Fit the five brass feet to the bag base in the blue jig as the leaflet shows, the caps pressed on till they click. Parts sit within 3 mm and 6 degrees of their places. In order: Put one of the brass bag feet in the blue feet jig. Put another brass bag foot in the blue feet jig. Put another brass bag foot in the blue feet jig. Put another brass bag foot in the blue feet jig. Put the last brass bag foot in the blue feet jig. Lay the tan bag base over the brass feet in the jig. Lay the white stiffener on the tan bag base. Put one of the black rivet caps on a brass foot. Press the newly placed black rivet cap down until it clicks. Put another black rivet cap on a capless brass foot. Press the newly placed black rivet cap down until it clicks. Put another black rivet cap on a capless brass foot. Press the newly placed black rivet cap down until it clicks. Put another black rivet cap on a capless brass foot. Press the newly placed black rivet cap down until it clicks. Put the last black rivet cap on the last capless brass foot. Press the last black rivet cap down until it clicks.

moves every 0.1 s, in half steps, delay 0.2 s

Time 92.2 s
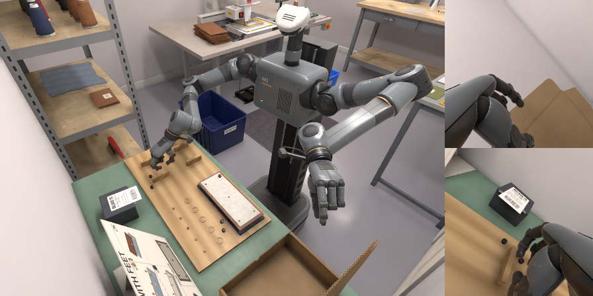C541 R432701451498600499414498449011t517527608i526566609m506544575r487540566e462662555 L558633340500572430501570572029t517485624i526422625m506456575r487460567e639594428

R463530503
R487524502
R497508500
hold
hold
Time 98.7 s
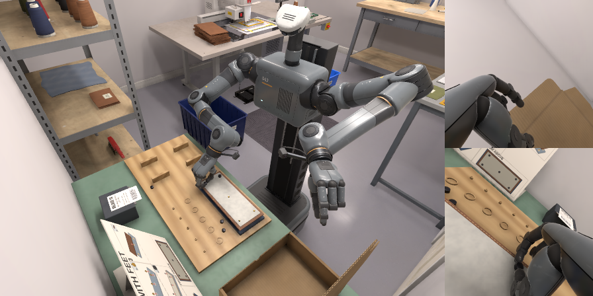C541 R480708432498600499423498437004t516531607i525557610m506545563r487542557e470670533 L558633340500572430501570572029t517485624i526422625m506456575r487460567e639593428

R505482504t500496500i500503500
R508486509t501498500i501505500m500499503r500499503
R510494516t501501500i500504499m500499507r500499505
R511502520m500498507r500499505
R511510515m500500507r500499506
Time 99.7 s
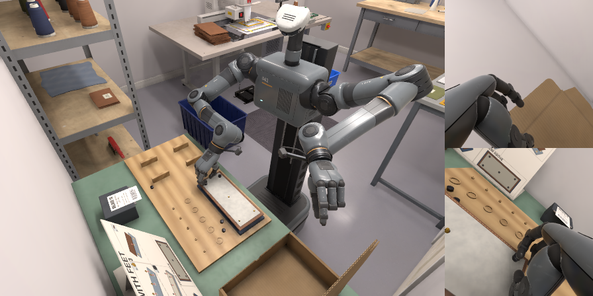C541 R482707435498600498423497437007t517529607i525562607m506543574r487540566e469671535 L558633340500572430501570572029t517485624i526422625m506456575r487460567e639593428

R500526503i500502503
Ri500502504
Ri500503505
Ri500503506
Ri500504506
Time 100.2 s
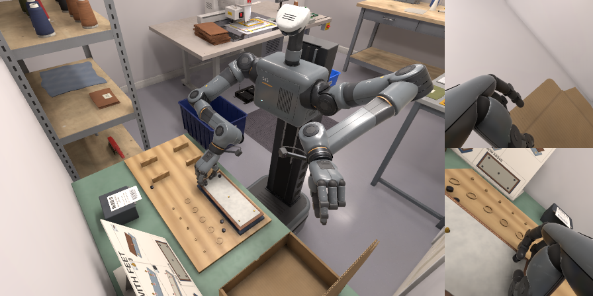C541 R482708435497600497423495437006t518529607i525561606m506543574r487540567e469671536 L558633340500572430501570572029t517485624i526422625m506456575r487460567e639594428

Ri500505506
hold
Ri501506506
hold
Ri501507507
hold
Ri501509507
R499510502t500498500i501511506
R499490502i501512506
R482470500504502498500i501511505
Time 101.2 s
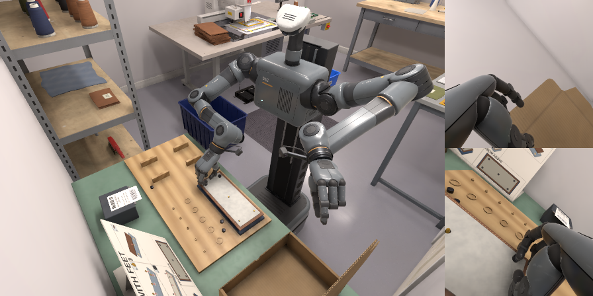C541 R482707435497600496423495437006t518529607i525561608m506543574r487540567e469671536 L559633341500572430501570572029t517485624i526422625m506456575r487460567e639594428

R460454500501506498500
R435462502501508498500i500496496
R415486503500510500500i500493495e485478514
R404500501500512500500i500494496e486480517
R399506500500512500500
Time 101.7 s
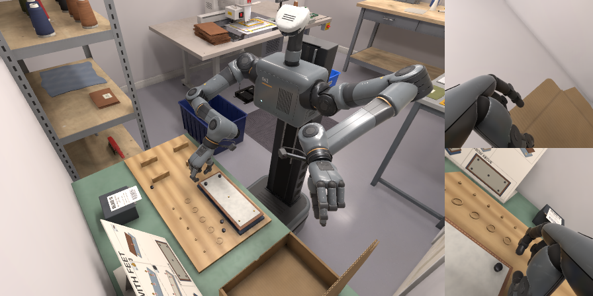C541 R472699436498600499420498440013t517527607i526570612m506543574r487540567e466667537 L558633340500572430501570572029t517485624i526422625m506456575r487460567e639594428

R399506500500512500500
R402504502500512500500i500499500
R402504502499512502500
R404504501499510502500
R406508501500510500500
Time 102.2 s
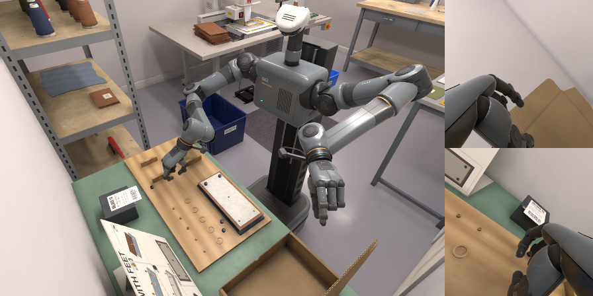C541 R447701436498600500414498449011t517527607i526566609m506543574r487540567e465664539 L558633340500572430501570572029t517485624i526422625m506456575r487460567e639594428

R414512502500510500500e498484487
R435520502499508502500
R459526501
R482524503
R494512500
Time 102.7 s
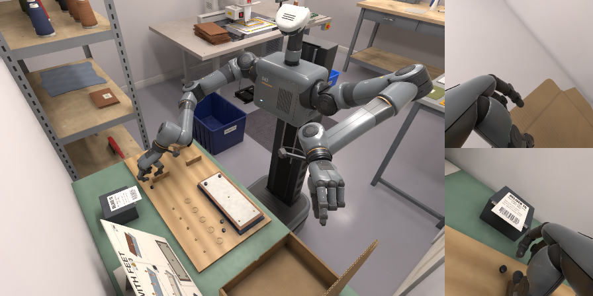C541 R423704437499600500410499457010t517528607i526565609m506543574r487540567e464660536 L558633340500572430501570572029t517485624i526422625m506456575r487460567e639593427

hold
hold
R504514495
R508530491
R506532490500498503500
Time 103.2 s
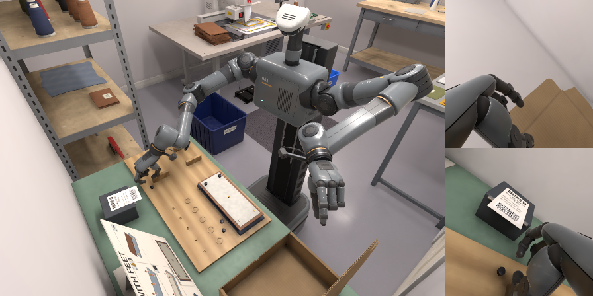C541 R421707437498600499410498457010t517528607i526565609m506543574r487540567e464661536 L558633340500572430501570572029t517485624i526422625m506456575r487460567e639593427

R504524493
R504518495500500500500
R501514498
R500512500
R500512500t500502501i500497500
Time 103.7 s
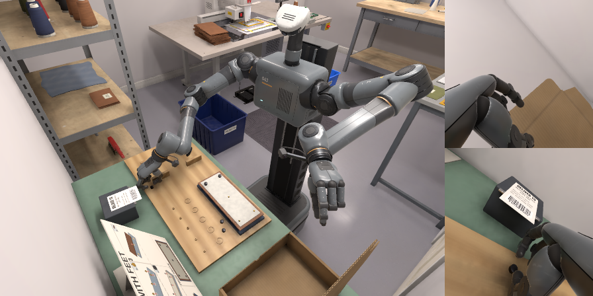C541 R422714435497600500410497457010t517528607i526565609m506543574r487540567e466664534 L558633340500572430501570572029t517485624i526422625m506456575r487460567e639593427

R500508500t500504501i500495500
Rt500504500i500495500
R502502501i500495500
Rt500502500i500495500
R500502500i500495500
